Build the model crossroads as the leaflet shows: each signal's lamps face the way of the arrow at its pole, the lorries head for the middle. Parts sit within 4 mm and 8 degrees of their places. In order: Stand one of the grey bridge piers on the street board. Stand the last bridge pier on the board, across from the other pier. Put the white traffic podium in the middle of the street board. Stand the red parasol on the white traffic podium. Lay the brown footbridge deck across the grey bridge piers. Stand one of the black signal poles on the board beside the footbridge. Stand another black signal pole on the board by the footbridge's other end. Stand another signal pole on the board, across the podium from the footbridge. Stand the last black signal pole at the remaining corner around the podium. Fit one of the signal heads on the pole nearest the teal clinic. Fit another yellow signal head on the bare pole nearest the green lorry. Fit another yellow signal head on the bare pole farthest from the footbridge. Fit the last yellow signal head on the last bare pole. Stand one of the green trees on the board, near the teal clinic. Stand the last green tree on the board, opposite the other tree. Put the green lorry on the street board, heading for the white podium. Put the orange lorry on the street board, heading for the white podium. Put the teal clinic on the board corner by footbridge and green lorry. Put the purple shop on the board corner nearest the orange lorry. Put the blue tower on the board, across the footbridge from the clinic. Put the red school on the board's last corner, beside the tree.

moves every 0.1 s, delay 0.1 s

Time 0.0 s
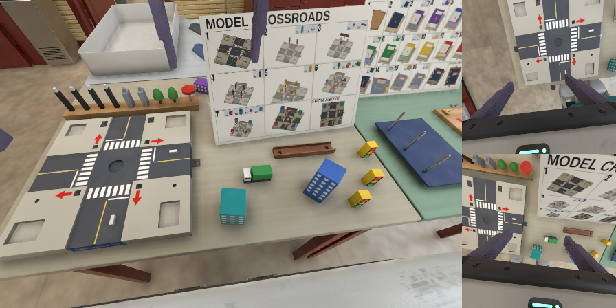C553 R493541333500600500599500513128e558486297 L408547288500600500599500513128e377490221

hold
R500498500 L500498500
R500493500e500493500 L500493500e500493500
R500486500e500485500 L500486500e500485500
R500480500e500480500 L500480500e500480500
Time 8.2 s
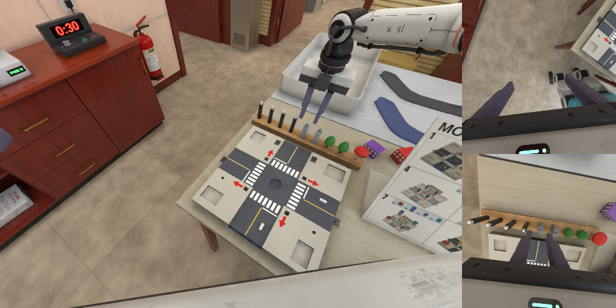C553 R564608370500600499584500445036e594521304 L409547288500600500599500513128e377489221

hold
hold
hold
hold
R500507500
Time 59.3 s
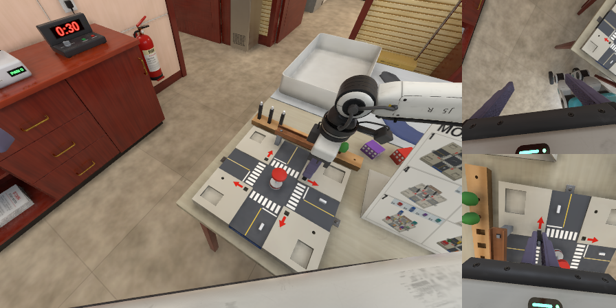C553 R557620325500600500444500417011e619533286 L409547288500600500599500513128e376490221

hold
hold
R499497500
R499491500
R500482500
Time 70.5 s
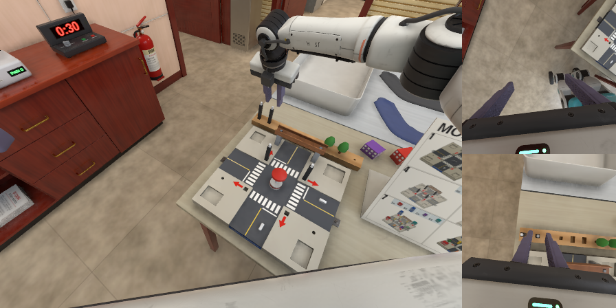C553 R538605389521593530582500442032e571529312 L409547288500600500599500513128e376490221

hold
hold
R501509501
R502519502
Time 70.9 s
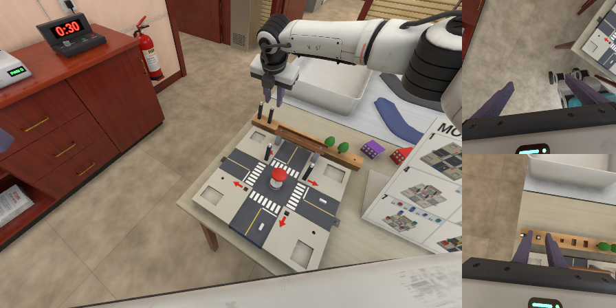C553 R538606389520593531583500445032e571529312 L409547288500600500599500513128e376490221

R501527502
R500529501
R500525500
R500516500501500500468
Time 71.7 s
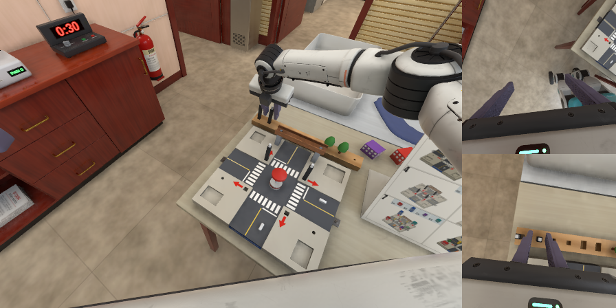C553 R538621390521593532583500445028e569538312 L409547288500600500599500513128e376490221

hold
hold
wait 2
R500493500
R499485499499500499500
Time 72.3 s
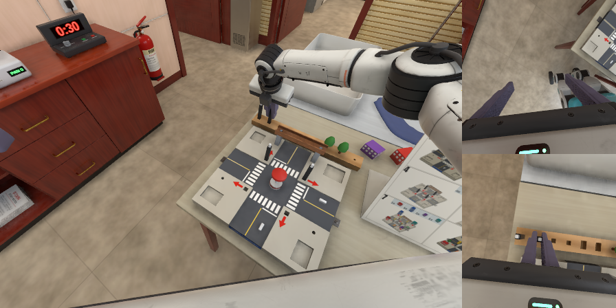C553 R538621390521593532583500445011e569538312 L409547288500600500599500513128e376490221

R496476497
R490472491e503479500 Le500500500
R478476480
R467486469
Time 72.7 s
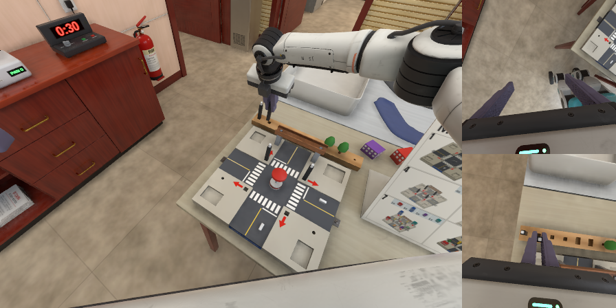C553 R535610387521593531583500445011e570531312 L409547288500600500599500513128e376490221

R463495463
R466499459
R473501454
R479501450
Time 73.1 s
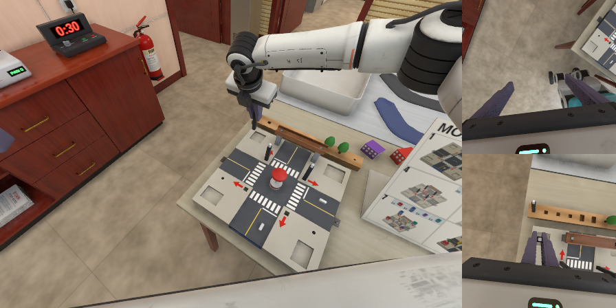C553 R520608370522592531583499445011e568526312 L409547288500600500599500513128e377490221

R485501448
R490502447
R494502446
R496501446
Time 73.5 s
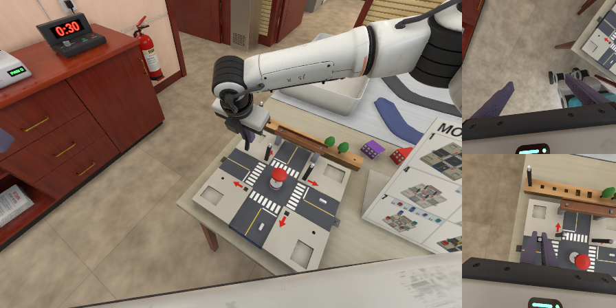C553 R513609346521592532583500445011e569524312 L409547288500600500599500513128e376490221

R497501447
R497503449
R497506457
R498508468e491501501
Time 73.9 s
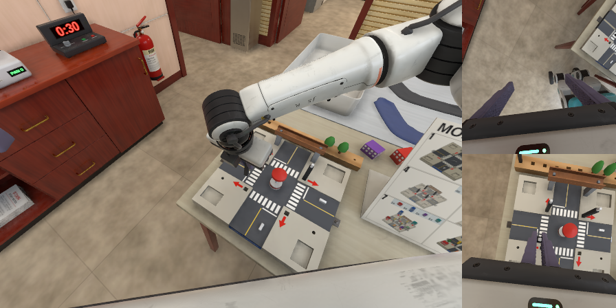C553 R512609324521592532583500445011e569523311 L409547288500600500599500513128e376490221

R499509482
R499509493
R500506497
R500502499500500501500
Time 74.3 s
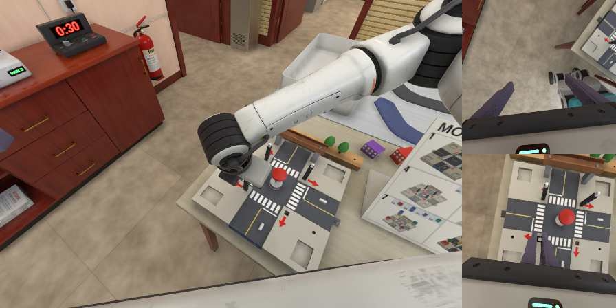C553 R512613317522593531583499444011e566524312 L409547288500600500599500513128e376490221

hold
hold
R500501501
R500502502
R500503502
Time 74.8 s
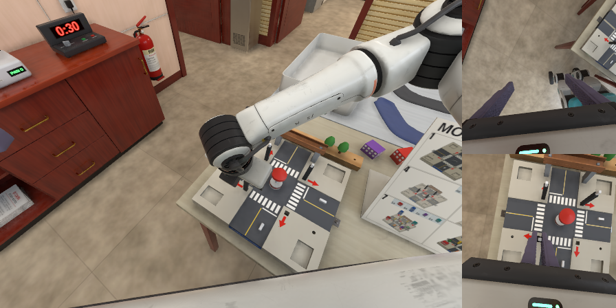C553 R512613317521593531583500445011e566524312 L409547288500600500599500513128e377490221

R500505501
R500506500
R500506499
R500505500
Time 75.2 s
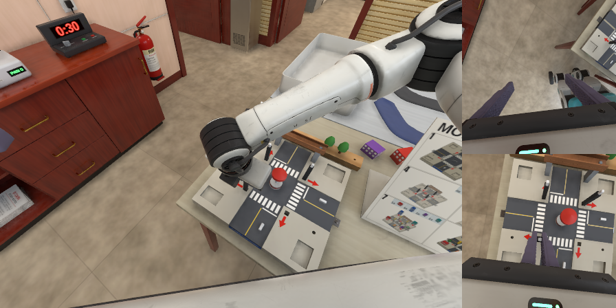C553 R512615317521593531583500444011e566525312 L409547288500600500599500513128e377490221

R500507500500500501500
R500500501500500500500
R500500500
hold
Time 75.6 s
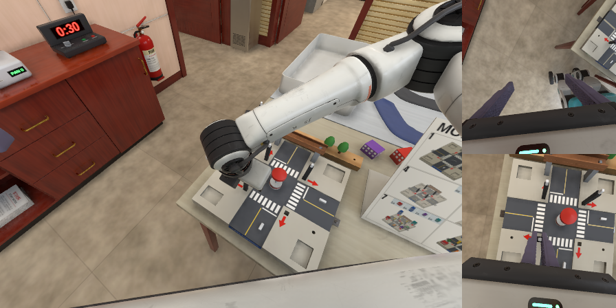C553 R512616317521593531583500444011e566526312 L409547288500600500599500513128e376490221

R500501500500500501500
hold
hold
R500500500
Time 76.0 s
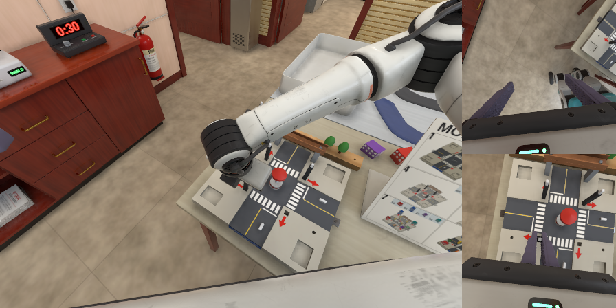C553 R512616317521593531583500444011e566526312 L409547288500600500599500513128e376490221

R500498500
R500496500
R500496500
hold
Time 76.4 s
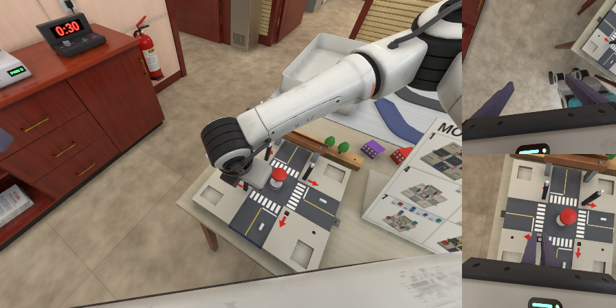C553 R512614317520593531583501444011e566525312 L409547288500600500599500513128e376490221

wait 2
R500501500
R500502500
R500504500
R500505500
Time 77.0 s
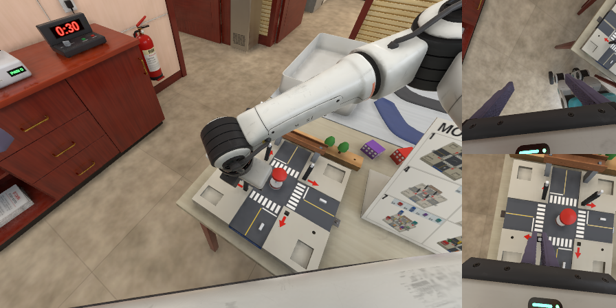C553 R512615317520593531583500444011e566525312 L409547288500600500599500513128e377490221

R500505500
R500506500
R500506500
R500506500
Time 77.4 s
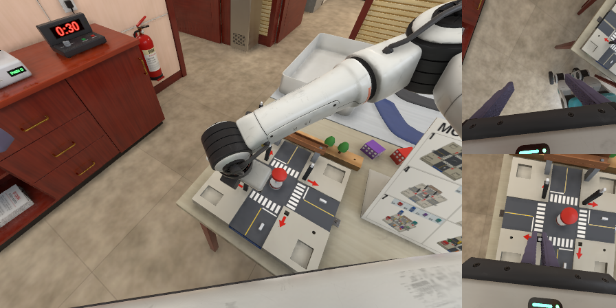C553 R512617317521593531583500444011e566526312 L409547288500600500599500513128e377490221

R500506500
R500505500
R500504500
hold
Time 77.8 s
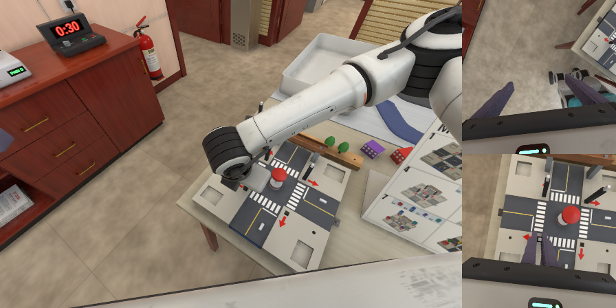C553 R512619317521593531583500444011e566528312 L409547288500600500599500513128e377490221

hold
R500501500500500500515
hold
hold
hold
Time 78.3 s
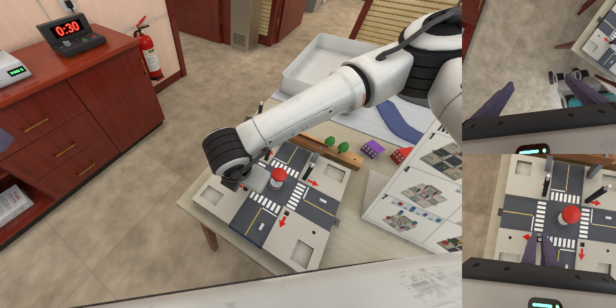C553 R512620317521593531583500444019e565528312 L409547288500600500599500513128e376490221

hold
hold
R500496500
R500489500
R500480500
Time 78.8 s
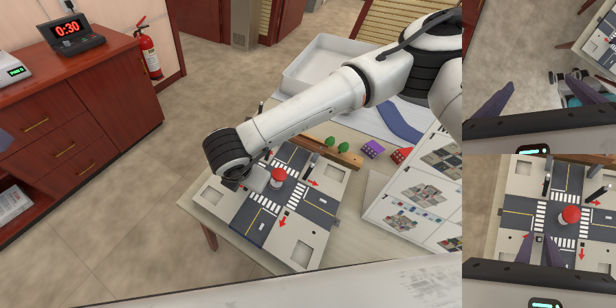C553 R512619317521593531583500444026e566528312 L409547288500600500599500513128e376490221

R500470499499500499500
R502467510500500499500
R506473527501501499500
R509482541502501498506
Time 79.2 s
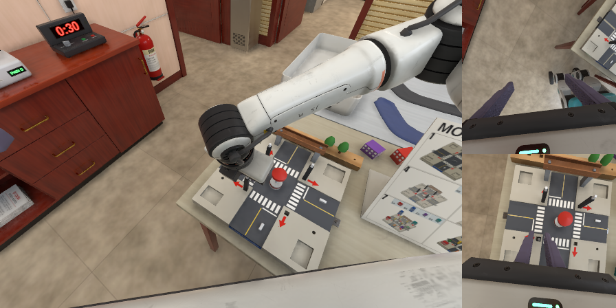C553 R512608319521593531583500445026e568521311 L409547288500600500599500513128e377490221

R511491549503500498500
R511497553503499498500
R512499554503500498500
R511499553504500498500
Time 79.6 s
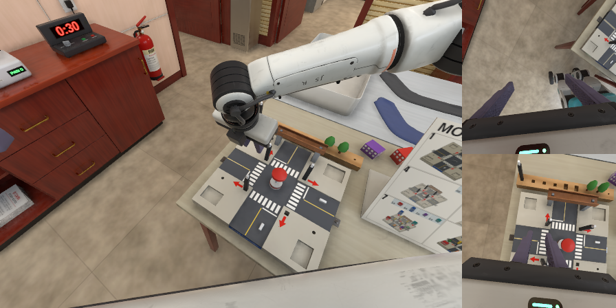C553 R517603339524591534583499444032e572519310 L409547288500600500599500513128e377490221

R511499553504500498500
R511499553504500498500
R511499554504499498500
R511499554504499499500
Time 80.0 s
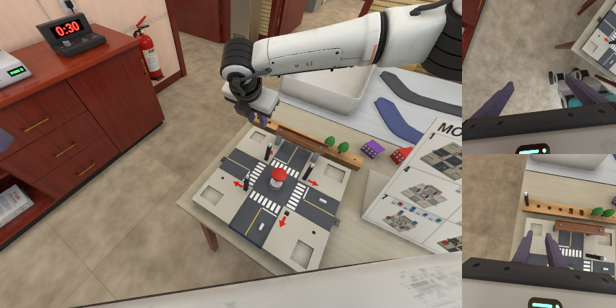C553 R522602363527589538583499444032e571521311 L409547288500600500599500513128e376490221

R511500553504500499500
R510501549503500498500
R507502542503499498500
R505505532503499499500
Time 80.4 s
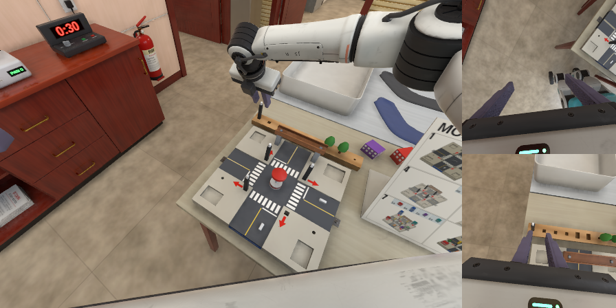C553 R527602386529586541583499444032e564526312 L409547288500600500599500513128e376490221

R503508520
R500508510
hold
hold
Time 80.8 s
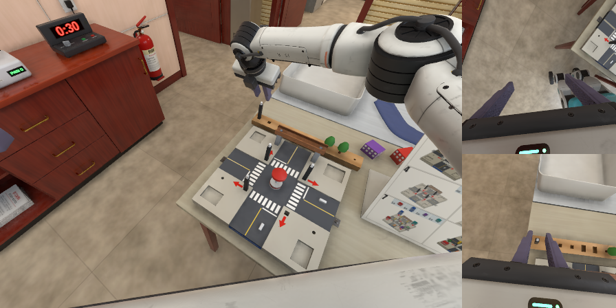C553 R529605396530585543583499444032e558531312 L409547288500600500599500513128e376490221

R500500500501500500500
hold
hold
R501505501
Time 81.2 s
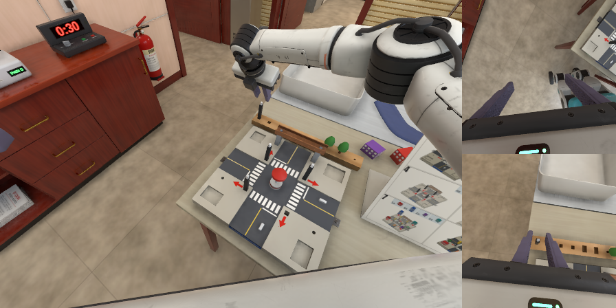C553 R529605396530585544583500444032e558531312 L409547288500600500599500513128e376490221

R501512502500499500500
R501520501
R501525500
R500525500
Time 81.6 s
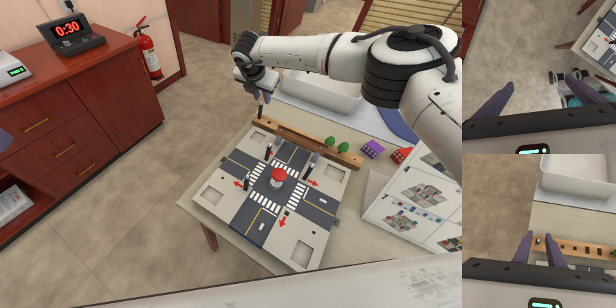C553 R529610397529585544583500445032e558533313 L409547288500600500599500513128e376490221

R499522500
R500516500
R500510500501500500468
R500505500
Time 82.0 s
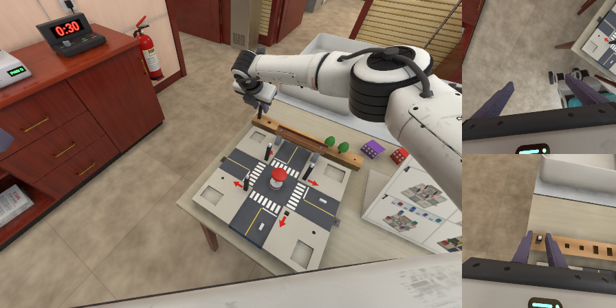C553 R529619397530585544583500445032e556539312 L409547288500600500599500513128e377490221

R499503500
hold
hold
hold
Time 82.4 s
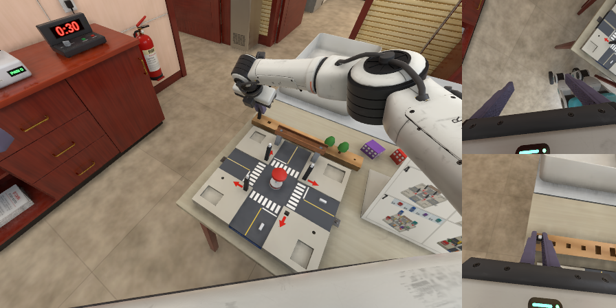C553 R529621397529585545583500445011e555540312 L409547288500600500599500513128e376490221

hold
hold
R500493500
R500485500
R500476499
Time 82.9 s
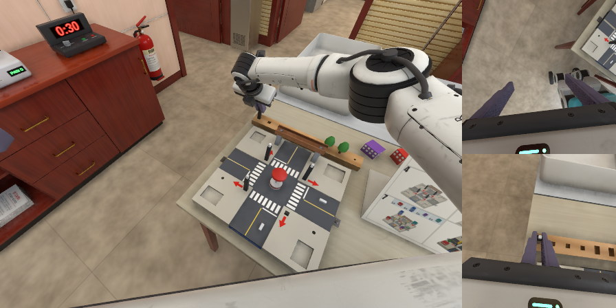C553 R529619397529584545583500445011e556539312 L409547288500600500599500513128e376490221

R500468499499501500500
R501459496499502500500
R502453492500504500500
R503453485500507500500
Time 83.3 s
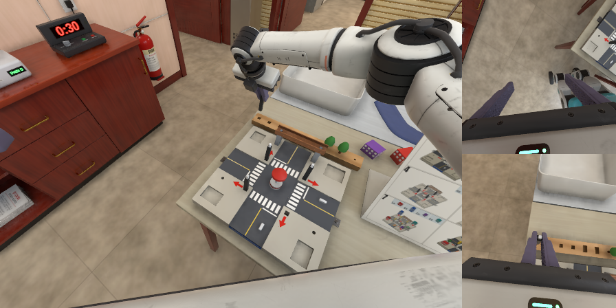C553 R529603395530585544582500443011e559531312 L409547288500600500599500513128e377490221

R503458477499511500500
R504470469499514499500
R505483463500517499500e504483497
R505494460500518500500e503487498
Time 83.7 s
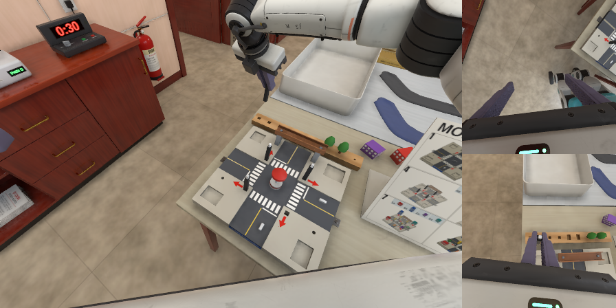C553 R531587384537585538571500430011e563520311 L409547288500600500599500513128e377490221

R505500460499519500500
R505503460499519500500
R505503460499518500500
R505503460499518500500
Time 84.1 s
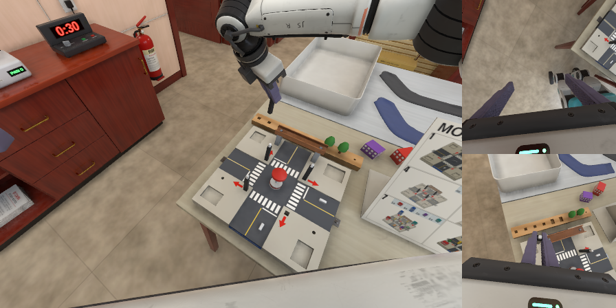C553 R533586366546585527549501413011e565516310 L409547288500600500599500513128e377490221

R505503460499519500500
R504503460499519500500e501493498
R504504460499518500500e499484496
R504503460499518500500e499484496
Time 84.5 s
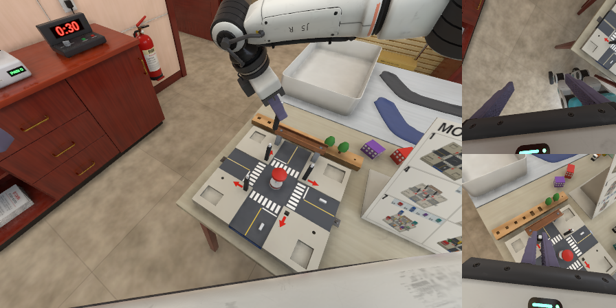C553 R535587349551585513524501403011e567514310 L409547288500600500599500513128e376490221

R504503460499519500500e503491497
R504503460499519500500
R504503460499518500500
R504503460499518500500e507491496
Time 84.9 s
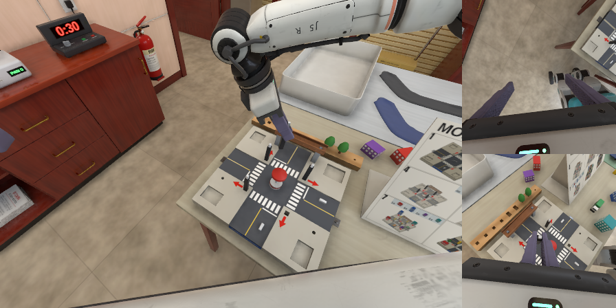C553 R537588331553585499496500400011e568509308 L409547288500600500599500513128e376490221

R503503460499518500500e505488495
R503503460500518500500e509493496
R504505461500518500500e512499498
R503511461499518501500e512503499
